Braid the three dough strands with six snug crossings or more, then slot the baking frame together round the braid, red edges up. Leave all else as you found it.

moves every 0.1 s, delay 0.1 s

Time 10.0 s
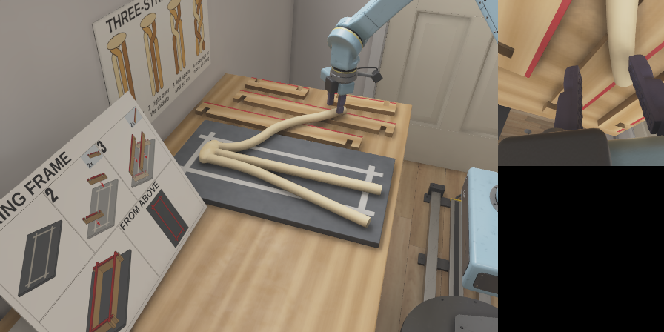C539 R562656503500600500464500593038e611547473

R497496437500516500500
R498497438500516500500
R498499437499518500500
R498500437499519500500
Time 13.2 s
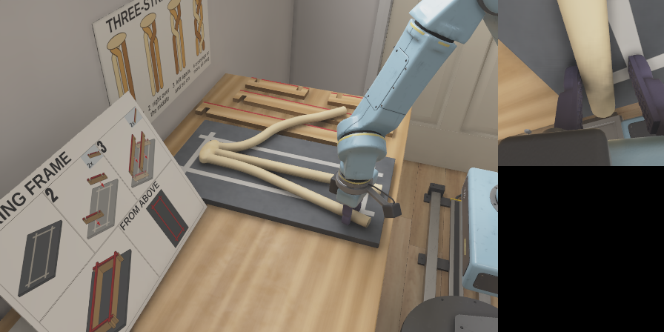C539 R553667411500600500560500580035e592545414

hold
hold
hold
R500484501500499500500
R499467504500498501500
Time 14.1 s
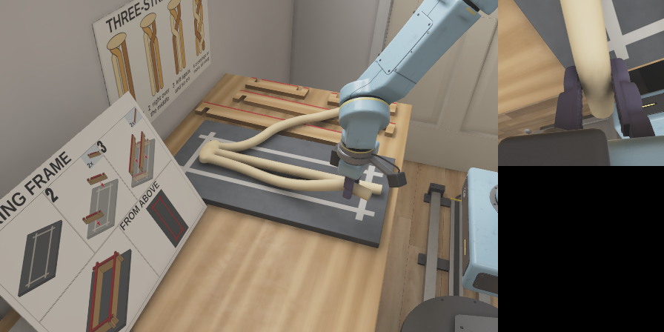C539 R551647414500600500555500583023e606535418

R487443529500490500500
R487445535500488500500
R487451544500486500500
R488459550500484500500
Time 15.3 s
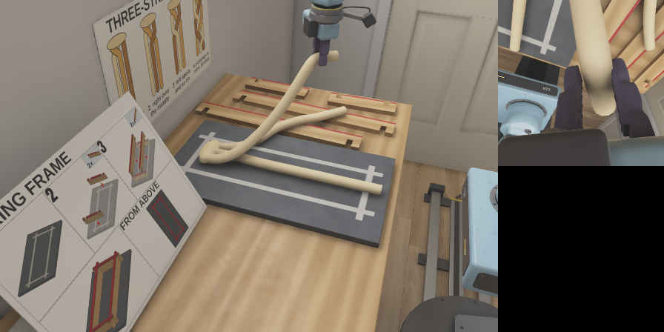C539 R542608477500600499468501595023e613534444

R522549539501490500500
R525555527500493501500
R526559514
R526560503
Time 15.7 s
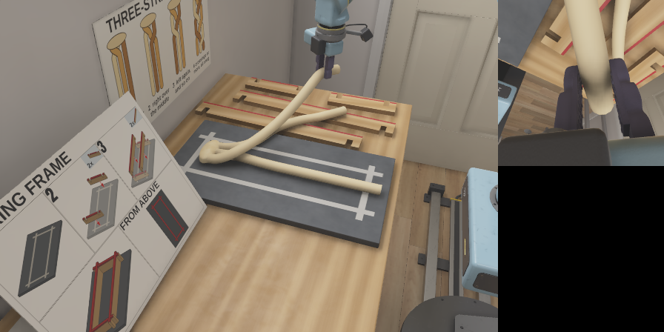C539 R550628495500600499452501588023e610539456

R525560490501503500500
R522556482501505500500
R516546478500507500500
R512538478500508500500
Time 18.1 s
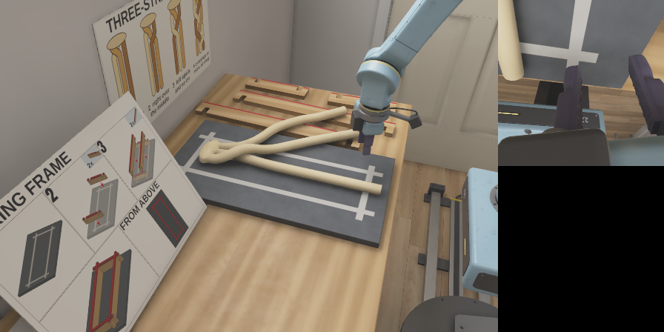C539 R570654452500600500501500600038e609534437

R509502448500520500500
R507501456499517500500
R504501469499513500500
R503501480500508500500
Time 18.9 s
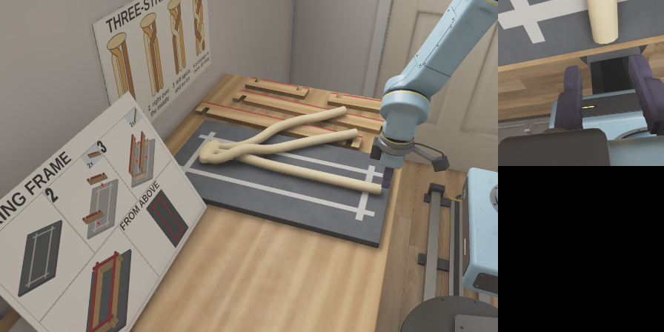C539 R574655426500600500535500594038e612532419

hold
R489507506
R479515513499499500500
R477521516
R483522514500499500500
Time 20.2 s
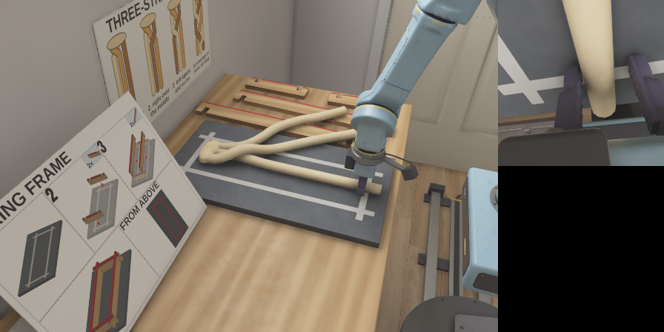C539 R564666433500600500534500594036e596541425

hold
hold
hold
R496489493500504500500
R490478485500508500500
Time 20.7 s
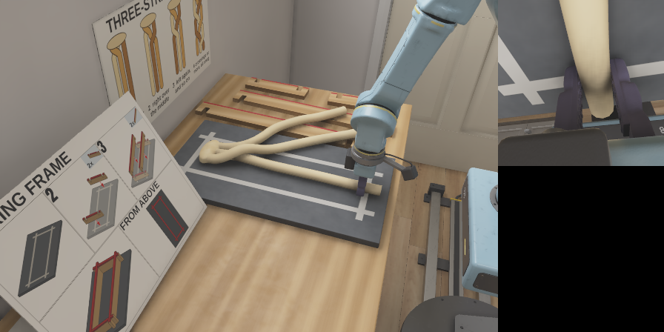C539 R564667433500600500534500594023e596541425

R481468474500513500500
R473464469500517500500
R467465465501519500500
R462470464500521500500
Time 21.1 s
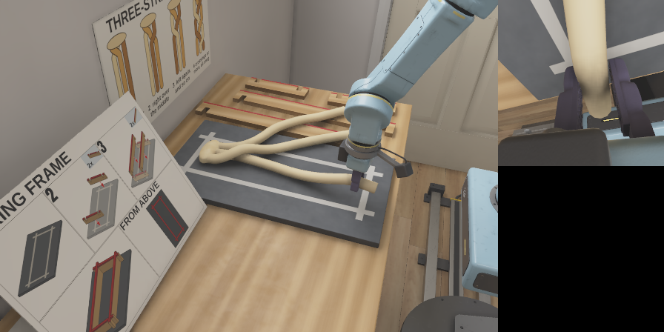C539 R556654423500600499550501586023e603537415

R456477464500523500500
R453484466500523500500
R450492466500523500500
R449501468500523500500
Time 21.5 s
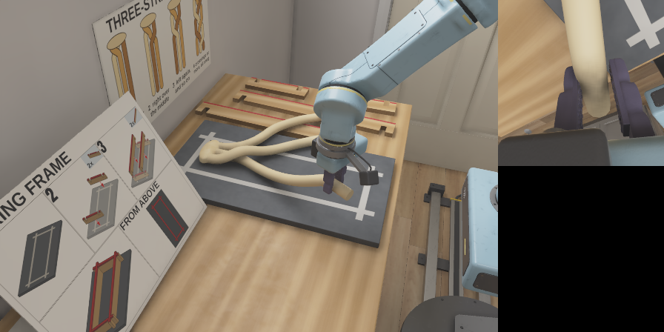C539 R538643408500600500576500565023e601541403

R451515470500521501500
R457529475500517501500
R465540480500513501500
R473546486500510501500
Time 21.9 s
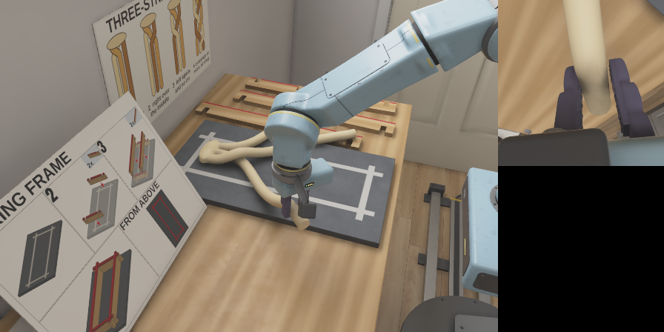C539 R518649395500600500592500539023e587555392

R482541492499506501500
R486535496499504501500
R491524499500503501500
R495515500
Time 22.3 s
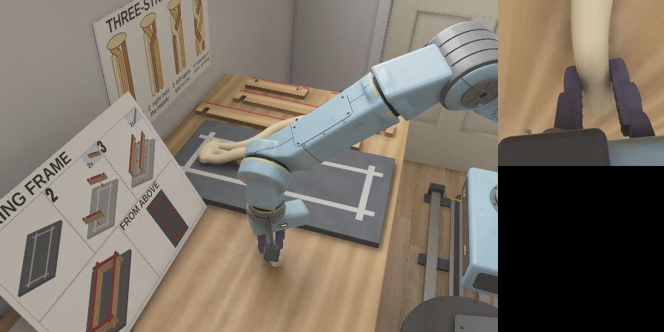C539 R509666389500600499596500528023e577570388

R497507500500500500500
hold
hold
hold
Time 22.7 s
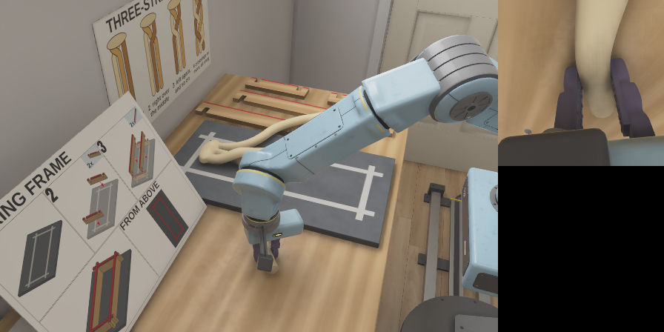C539 R507670389500600500596500527023e575574387

R500500500500500500515
hold
hold
hold
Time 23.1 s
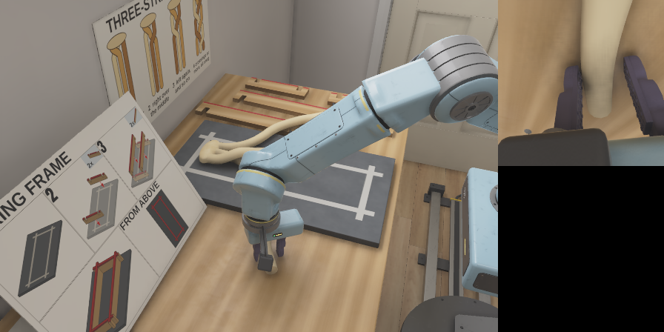C539 R507670389500600500596500527038e575573387

R499493500
R497481499
R500474507500498500500
R510476520500493500500
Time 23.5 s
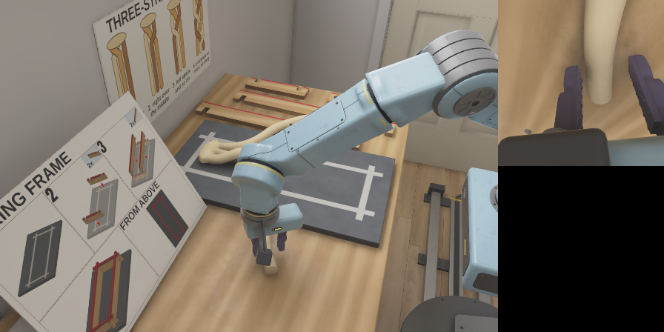C539 R507665389500600500596500527038e576572388

R520479536500488500500
R527484547500485500500
R530488553500483499500
R531490554500482499500
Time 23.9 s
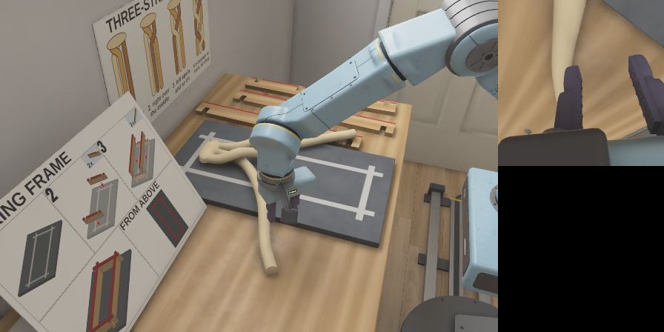C539 R516657406500600500589500545038e581560397

R531492555500481500500
R532495556500478500500
R532498556500476499500
R532499556500476499500
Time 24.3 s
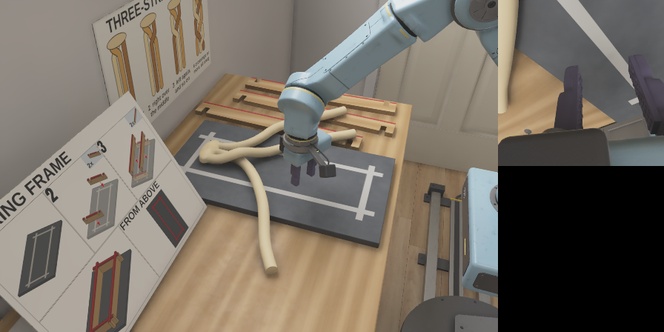C539 R529654431500600500571501570038e587549414

R531500555500476499500
R531500555500476500500
R531501555500476500500
R532501555500476500500
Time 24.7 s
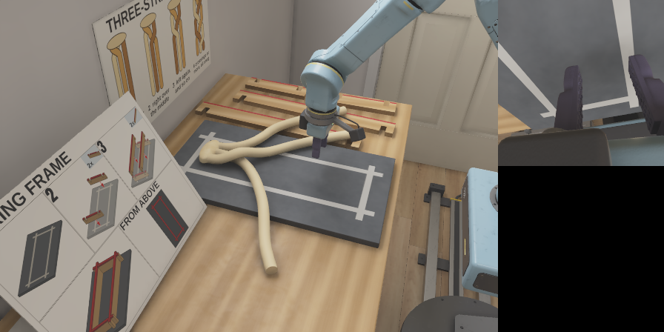C539 R542654455500600500542500591038e593544432

R532501557500476500500e516497537
R532500556500476499500
R531501556500475499500
R531501556500476500500
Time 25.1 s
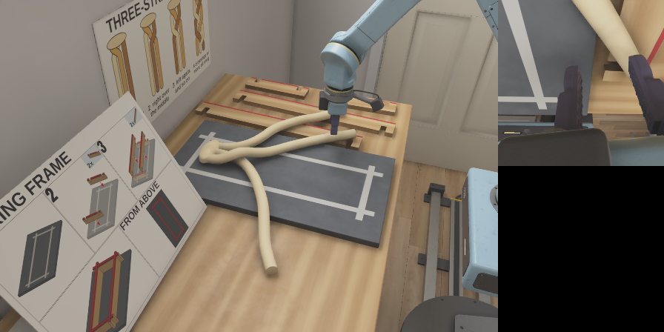C539 R556654479501600500507500600038e600543448

R531501555500476500500
R529500551500477500500
R524500543500481500500
R521501536500485500500
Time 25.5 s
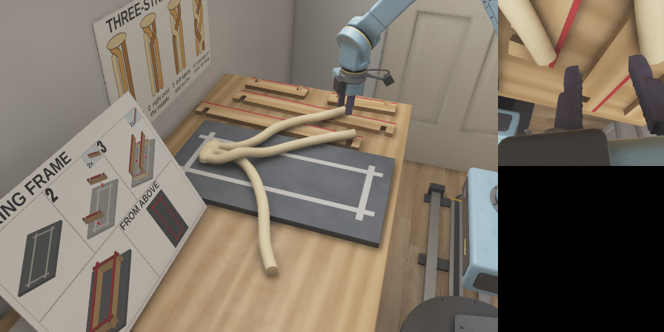C539 R568655503501600500472500596038e608544464

R515501527500488500500
R510500518500492500500
R505500510500496500500
R502500504
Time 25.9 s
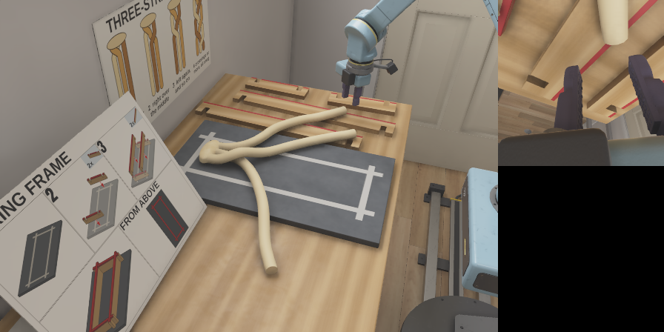C539 R574655513501600500457500590038e613546472

hold
hold
R487507499500501501500
R475515498500502501500
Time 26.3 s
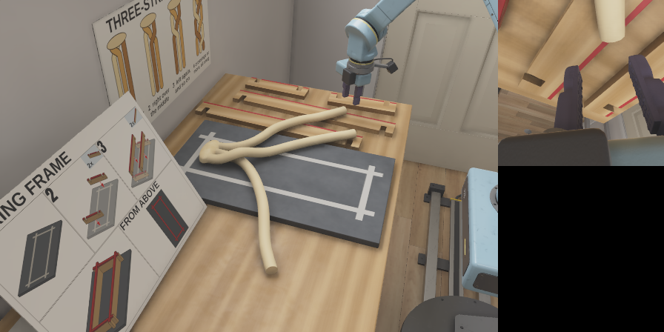C539 R574655514500600500457500590038e614546473

R472522497
R477523498500501500500
R485519500
R491515500
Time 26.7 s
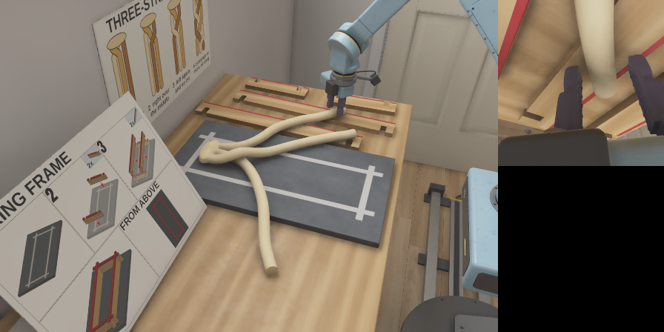C539 R563664513500600500459500591038e605553476

R497507500
hold
hold
R500500500500500500483
hold
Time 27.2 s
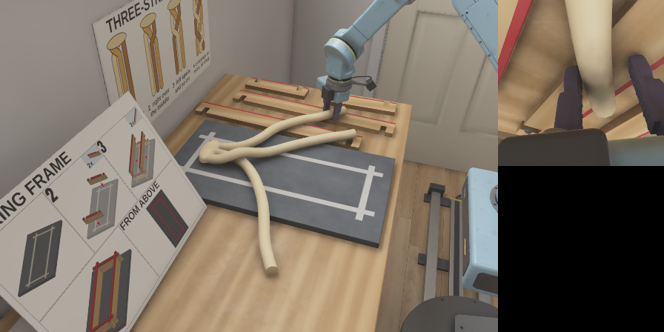C539 R562667513500600500459500591038e603556477

hold
hold
hold
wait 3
R501486497500499500500
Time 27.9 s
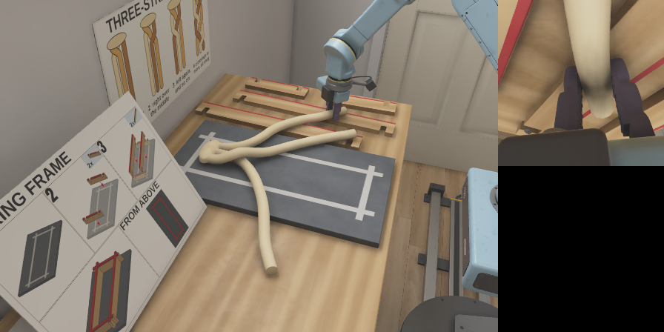C539 R561667513500600500459500591023e603556477

R502470493500498500500
R501453489501498500500
R498444485500498500500
R494440480500499500500
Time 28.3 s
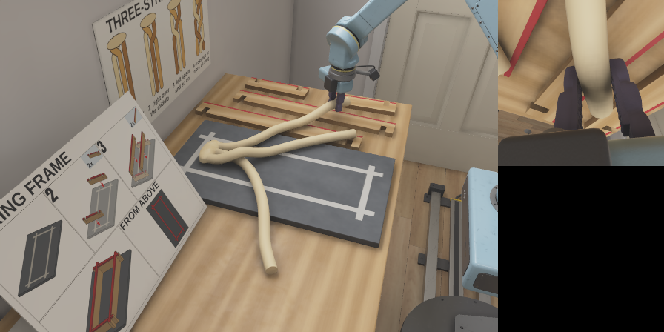C539 R562655510500600500457500590023e607549472

R491441477500502500500
R486444473500505500500
R483447469500509500500
R481452463500513500500
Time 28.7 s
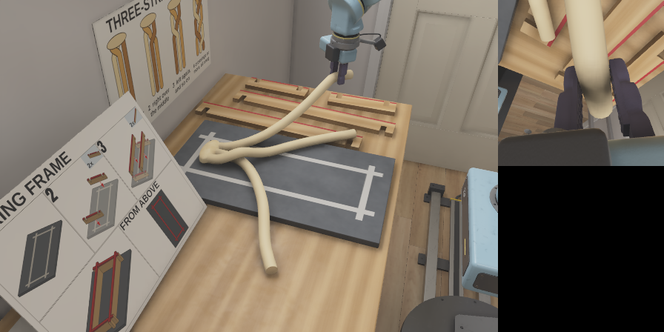C539 R558630500499600501459499591023e615538458

R479456458499516500500
R478464455500518499500
R477470450500520499500
R477478444500525500500
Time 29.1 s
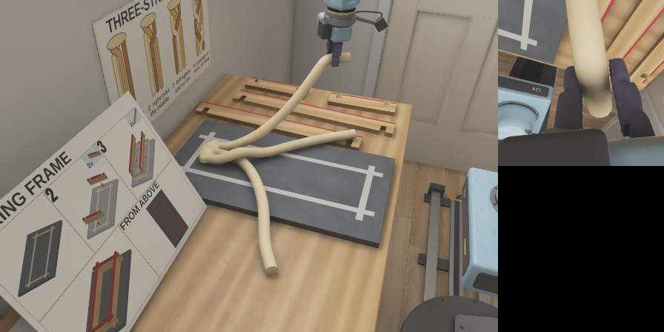C539 R550611482500600501481499598023e617532446

R478485443500529500500
R477493444500532500500
R476499446500534500500
R475505445500536501500
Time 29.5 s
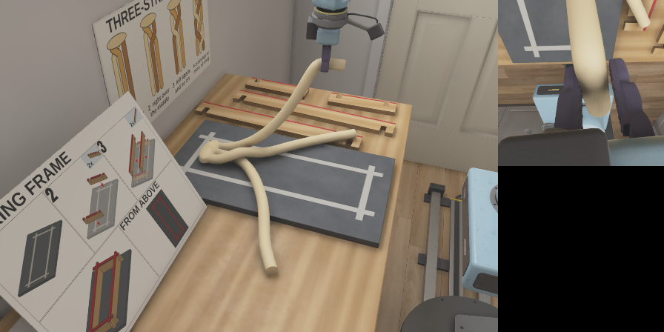C539 R540604458500600501522499597023e615531436

R474510445500534501500
R474518447500533500500
R473526449500534500500
R475533453500531500500
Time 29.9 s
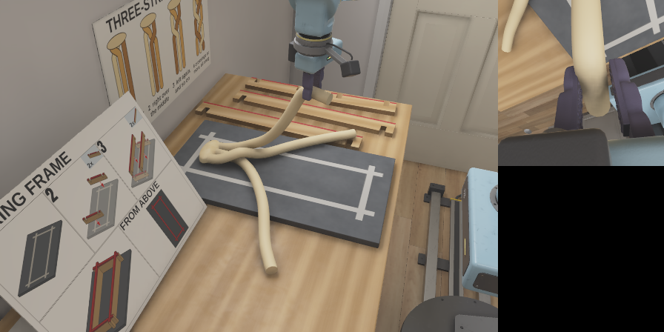C539 R530609434500600500568499573023e607535426

R478538457500527501500
R482544461500521501500
R486550463500516500500
R493553470500510500500
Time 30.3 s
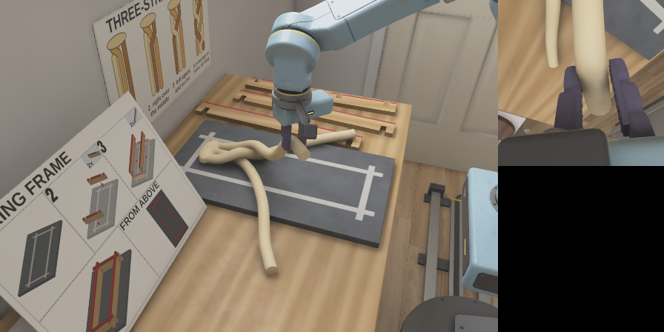C539 R520625414500600500592500540023e595543416

R498558475500506501500
R500559482500503501500
R501556487
R501549492
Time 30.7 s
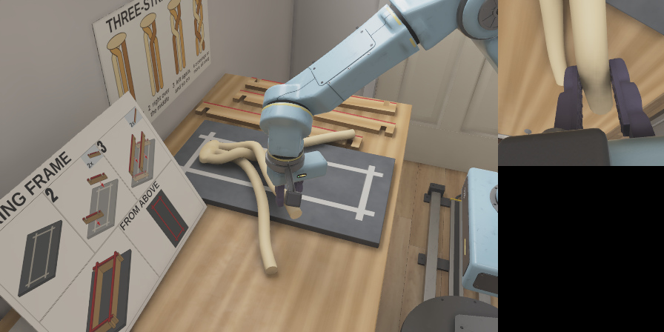C539 R518650403500600501595500530023e584553409

R500540495499500500500
R499527498
R500518499
R501508499
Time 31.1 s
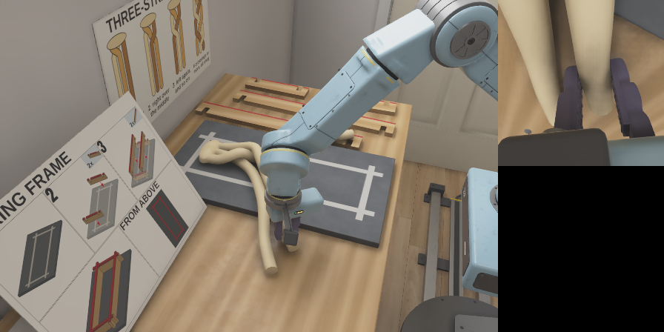C539 R518668401500600500596500530023e577562406

R501503499
hold
hold
R500500500500500500515
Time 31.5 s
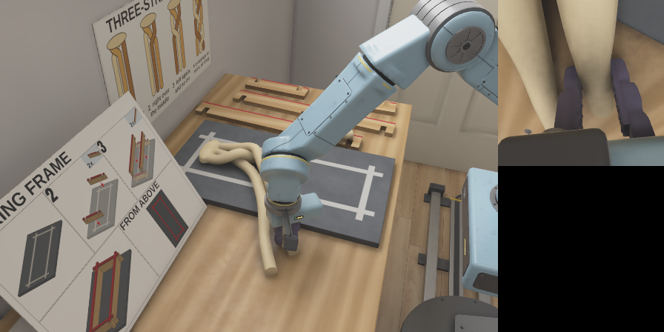C539 R518670400500600500595500530023e576563406

hold
hold
hold
R500499500
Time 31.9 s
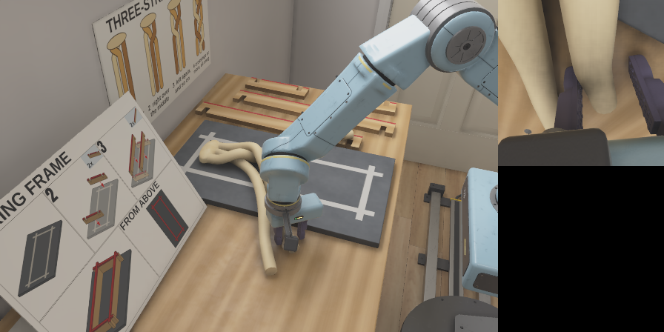C539 R518670400500600500595500530038e576563406

R498490500
R495479498
R492474489
R488475478500501500500
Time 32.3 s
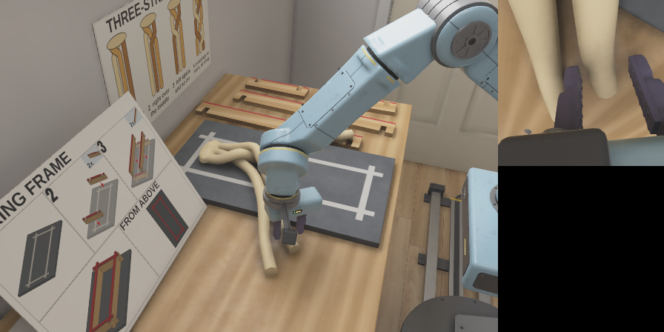C539 R517664399500600500595500530038e578561406

R485482468500502500500
R481488462
R483493465500501500500
R486494471500501500500
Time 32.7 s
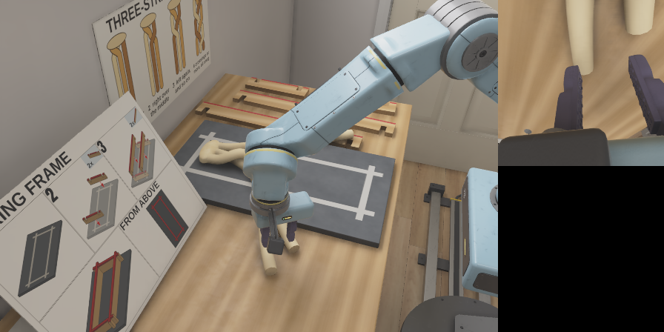C539 R510657385500600500596500528038e578562399

R490495480
R494497486500501500500
R497498494
R499499498
